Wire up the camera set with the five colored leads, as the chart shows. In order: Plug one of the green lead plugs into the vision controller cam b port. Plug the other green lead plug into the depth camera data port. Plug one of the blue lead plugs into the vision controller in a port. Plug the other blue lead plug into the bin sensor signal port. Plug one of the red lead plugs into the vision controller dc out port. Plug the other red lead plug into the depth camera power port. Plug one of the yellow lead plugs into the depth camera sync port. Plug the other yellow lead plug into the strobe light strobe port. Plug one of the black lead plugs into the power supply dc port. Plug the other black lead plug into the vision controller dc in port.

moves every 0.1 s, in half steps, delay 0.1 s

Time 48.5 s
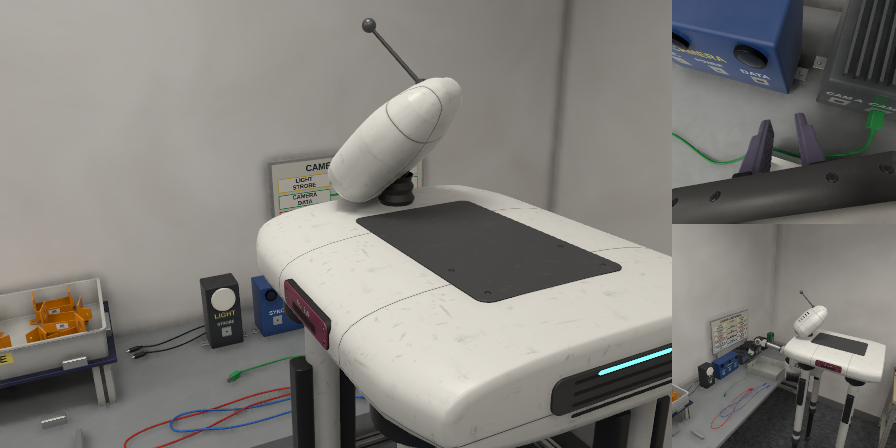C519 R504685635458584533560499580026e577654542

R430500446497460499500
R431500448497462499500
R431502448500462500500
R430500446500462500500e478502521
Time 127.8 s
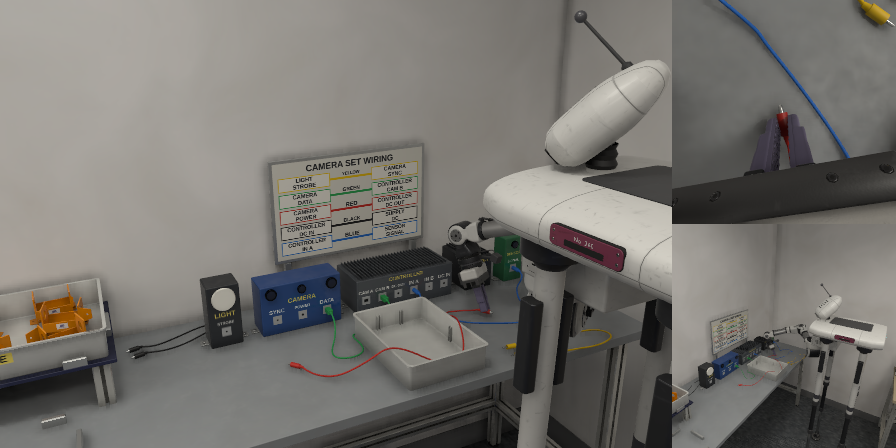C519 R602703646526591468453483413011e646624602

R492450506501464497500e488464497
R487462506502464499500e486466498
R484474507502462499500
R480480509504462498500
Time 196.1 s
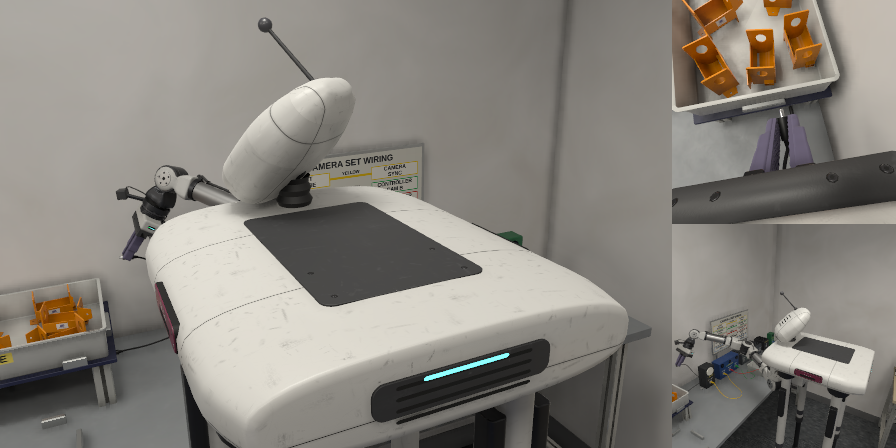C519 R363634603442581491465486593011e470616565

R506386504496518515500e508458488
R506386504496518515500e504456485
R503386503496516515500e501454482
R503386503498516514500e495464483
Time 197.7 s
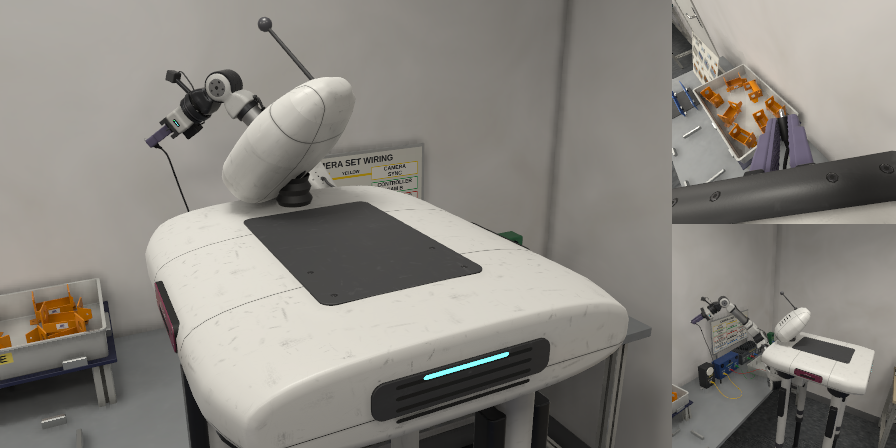C519 R392563593419554523518485597011e494599557

R578478463502510505500
R576478464502510505500
R576478464501510506500e564506472
R578478463501510506500e564504467
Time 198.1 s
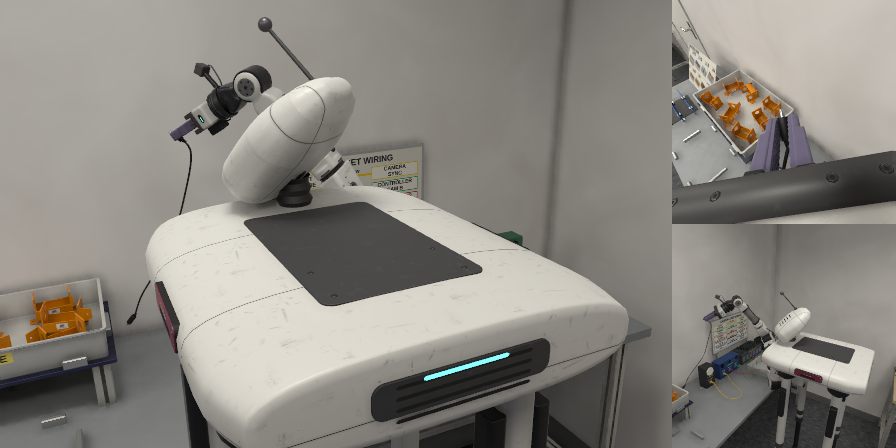C519 R409558585418549531527484595011e509601553

R578478463502510505500e560506467
R578478463503510507500e556508469
R576478464503510507500
R578476463504510505500
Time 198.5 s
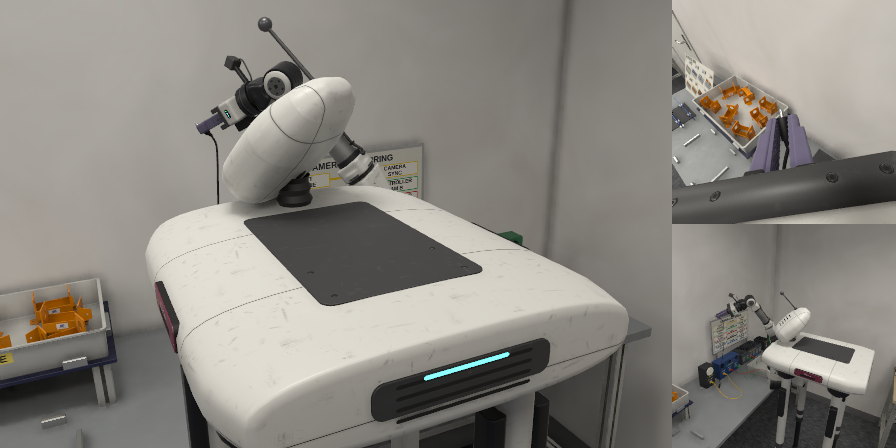C519 R426554577419544539535484592011e523603546

R578478463504510505500
R578478463503512507500e548508459
R576478464502512505500
R577476466502510505500
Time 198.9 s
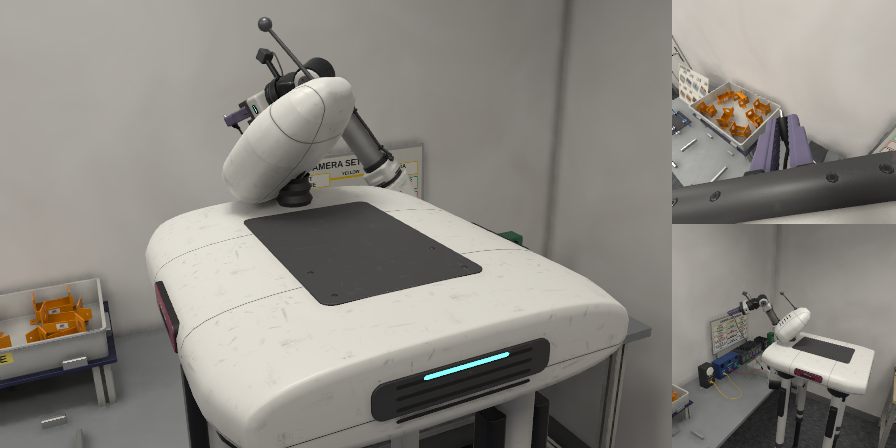C519 R443549569421539547544483588011e533605538

R575478467504510505500
R564484472504508505500
R547486477502506504500
R525492487501504502500e515500480
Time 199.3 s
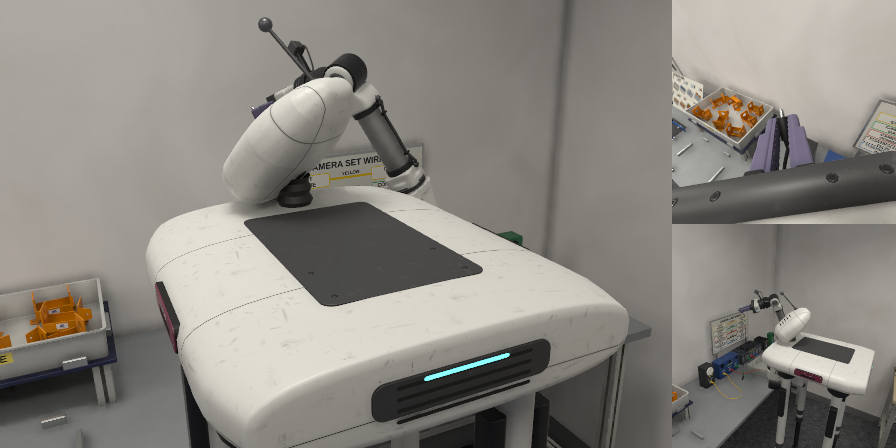C519 R458545563422534553550482585011e541607531

hold
hold
hold
hold
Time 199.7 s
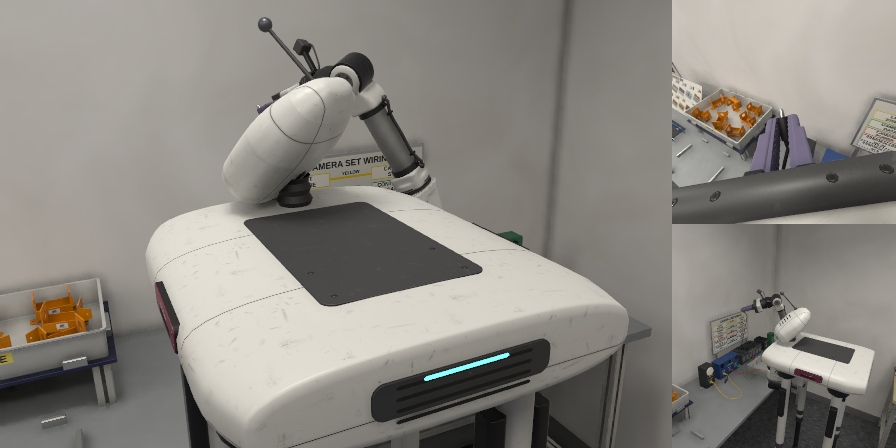C519 R460544561423534554551482584011e543607529

hold
hold
hold
hold
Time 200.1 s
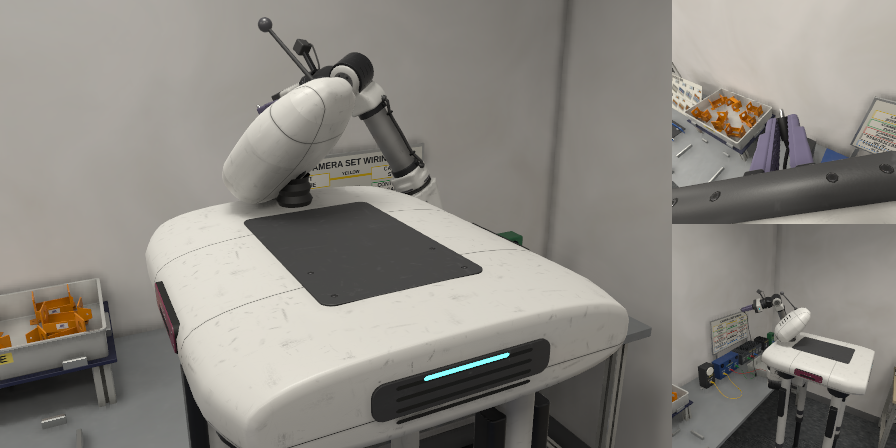C519 R460544561423534554551482584011e543607529

hold
hold
hold
hold
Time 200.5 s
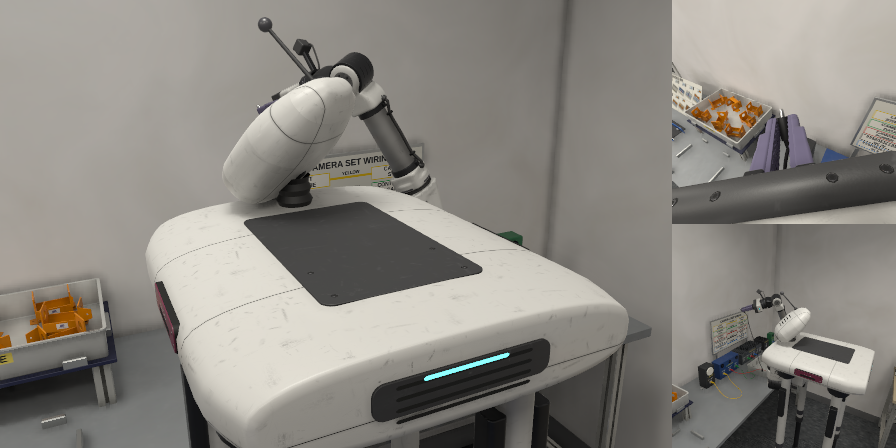C519 R460544561423534554551482584011e543607529

hold
hold
hold
hold
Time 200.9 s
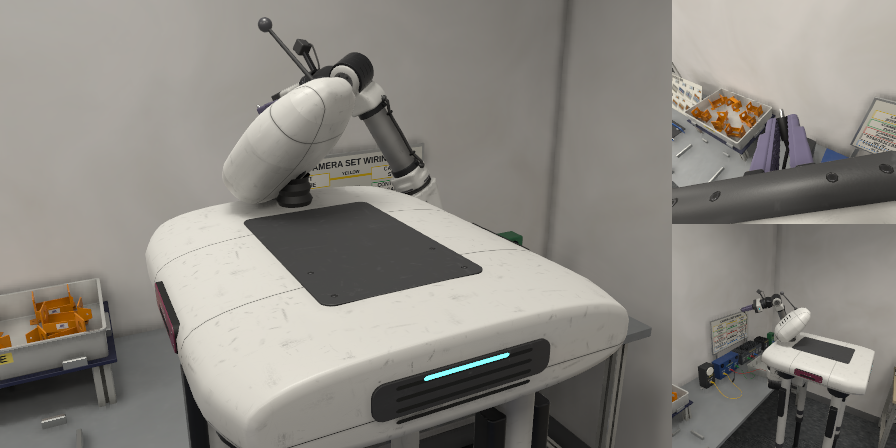C519 R460544561423534554551482584011e543607529

hold
hold
hold
hold
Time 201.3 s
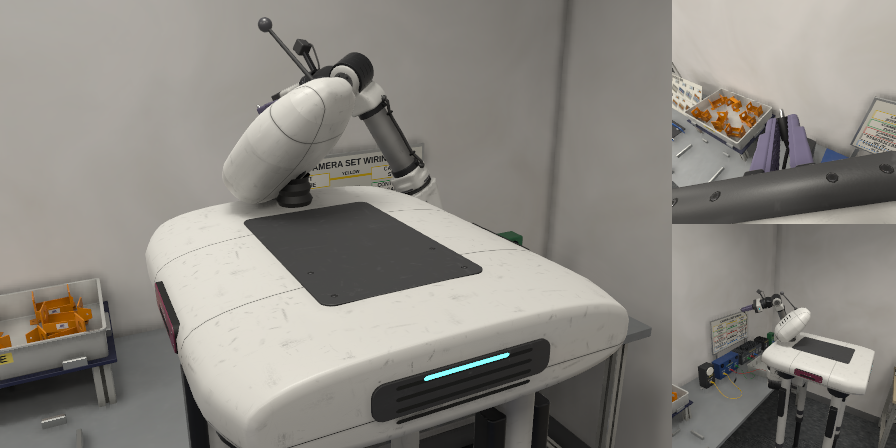C519 R460544561423534554551482584011e543607529

hold
hold
hold
hold
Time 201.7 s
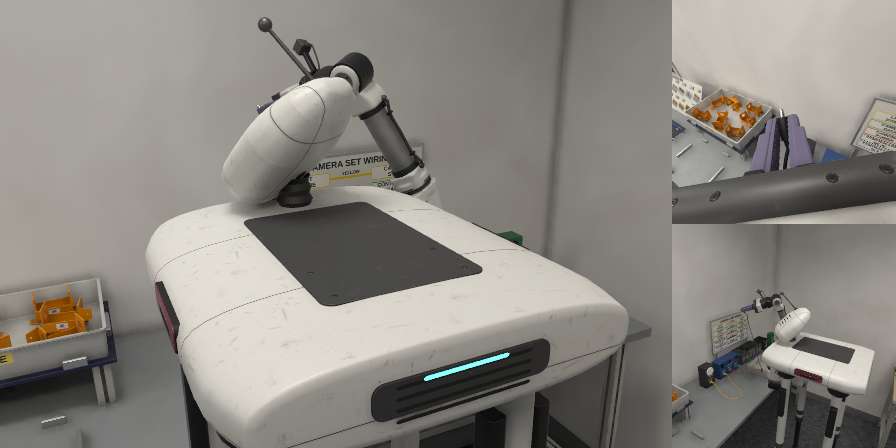C519 R460544562423534554551482584011e543607529

hold
hold
hold
hold
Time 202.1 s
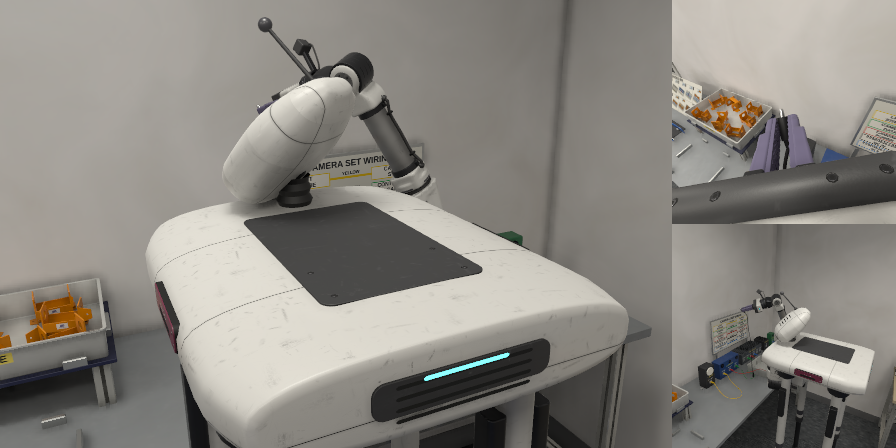C519 R460544562423534554551482584011e543607529

hold
hold
hold
hold
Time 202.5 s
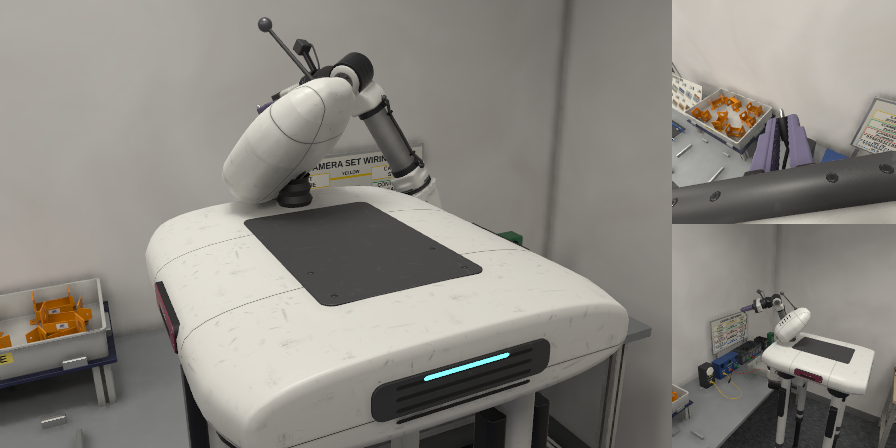C519 R460544561423534554551482584011e543607529

hold
hold
hold
hold
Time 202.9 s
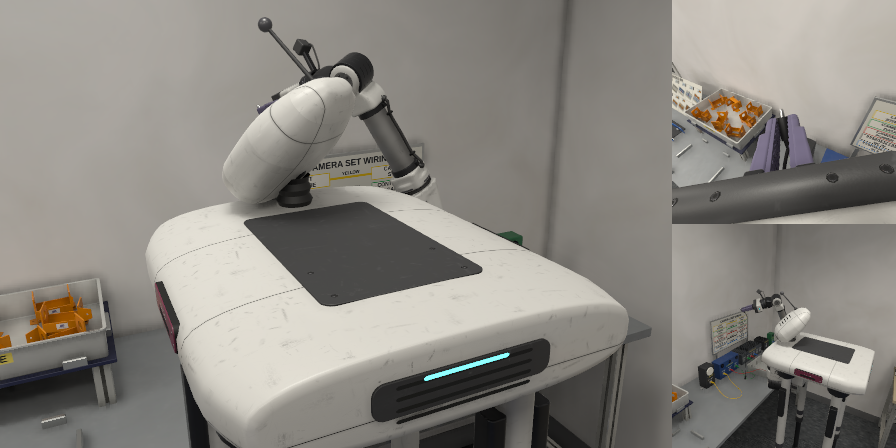C519 R460544561423534554551482584011e543607529

hold
hold
hold
hold
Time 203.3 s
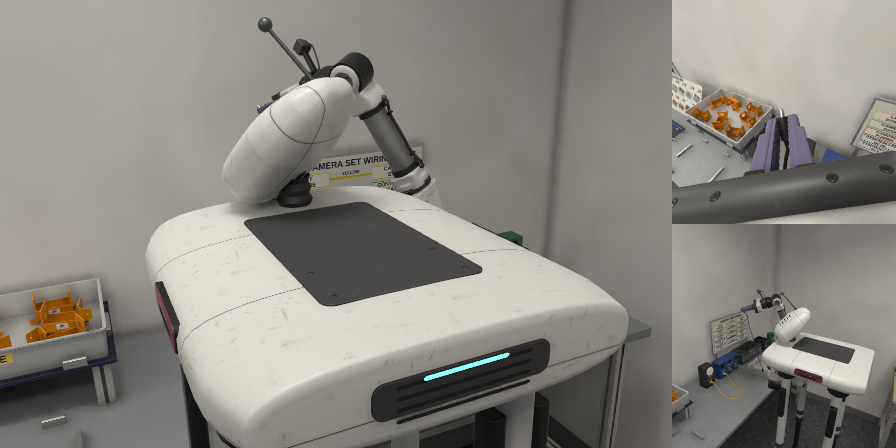C519 R460544562423534554551482584011e543607529

hold
hold
hold
hold
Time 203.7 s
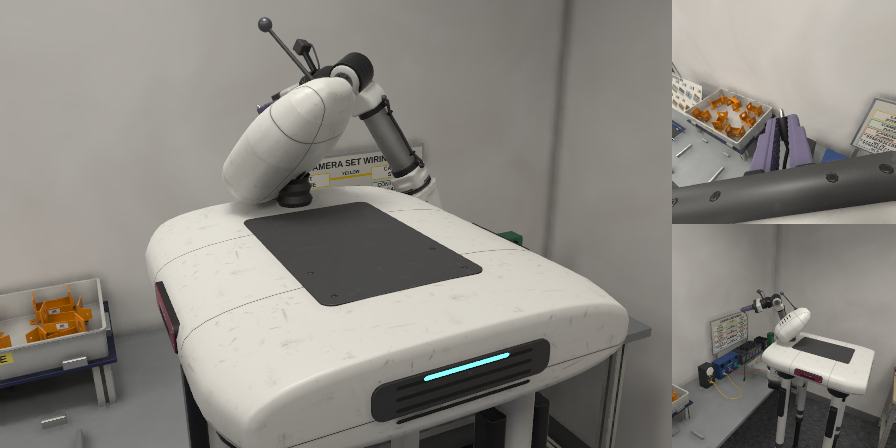C519 R460544561423534554551482584011e543607529

hold
hold
hold
hold
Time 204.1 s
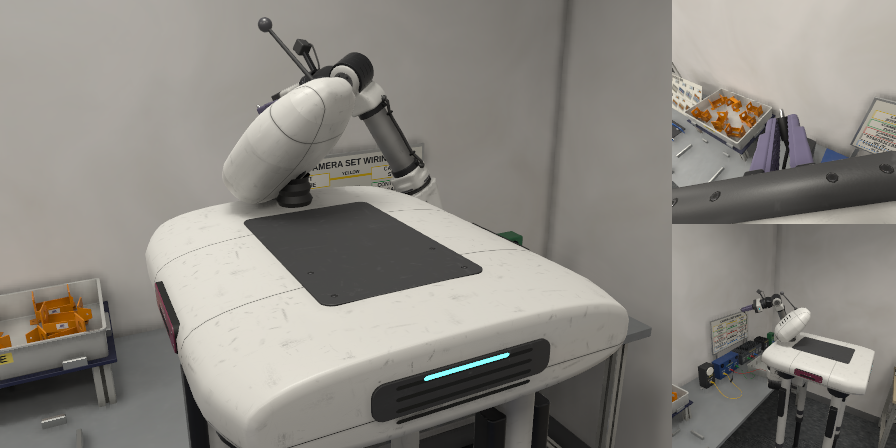C519 R460544561423534554551482584011e543607529

hold
hold
hold
hold
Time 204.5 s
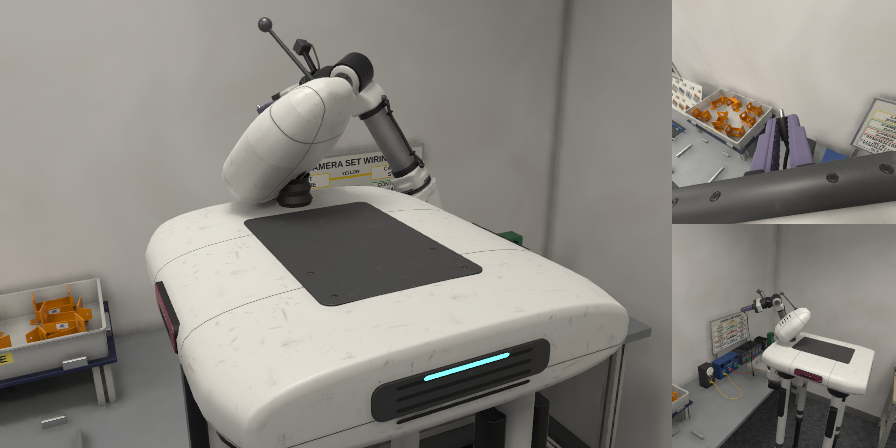C519 R460544562423534554551482584011e543607529

hold
hold
hold
hold
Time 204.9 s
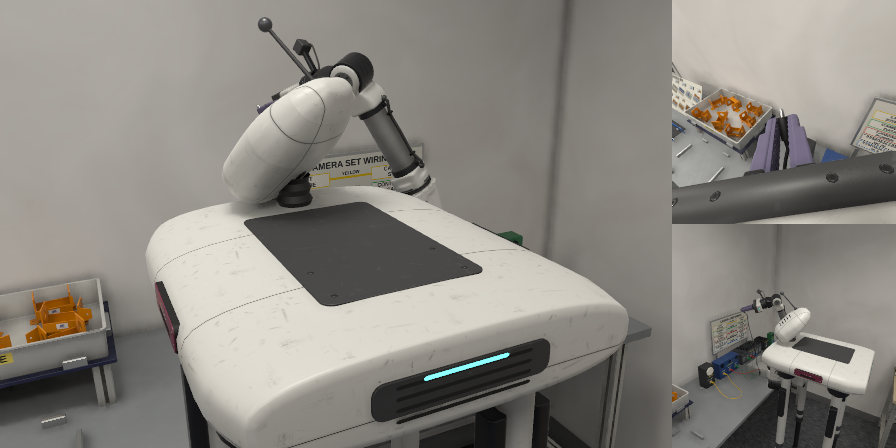C519 R460544562423534554551482584011e543607529

hold
hold
hold
B500499500
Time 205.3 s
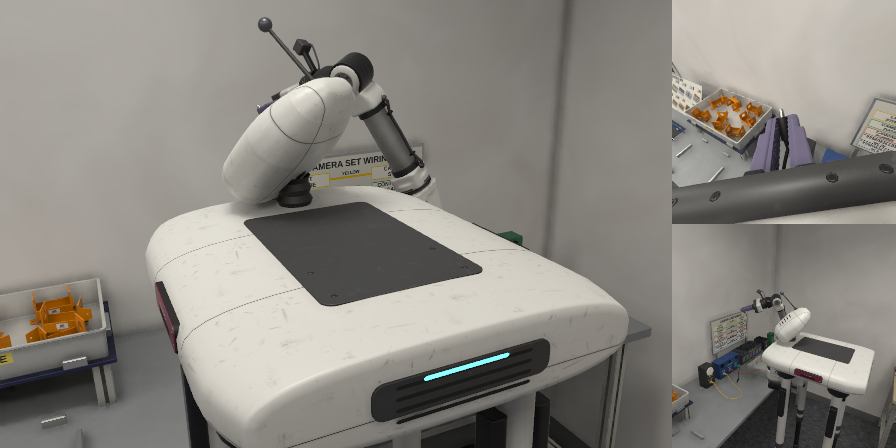C519 R460544561423534554551482584011e543607529

B500496500
B500493500
B500491500
B500488500
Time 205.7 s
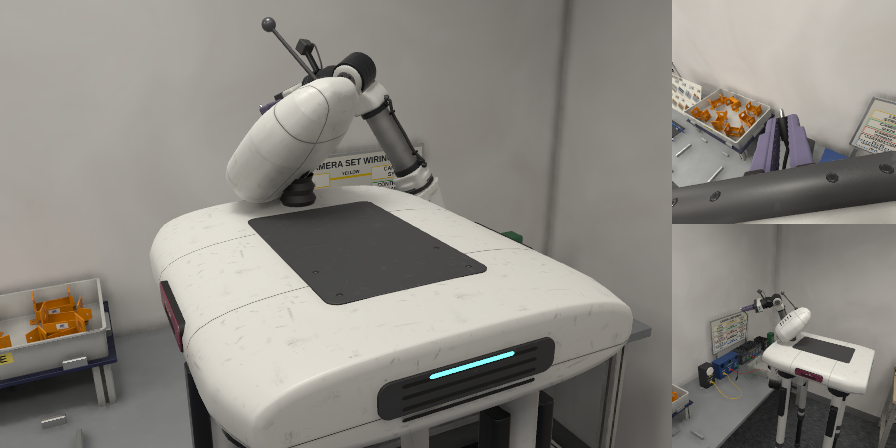C519 R462544562423534554551482584011e544607529

B499486500
B499483500
B499480500
B500478500
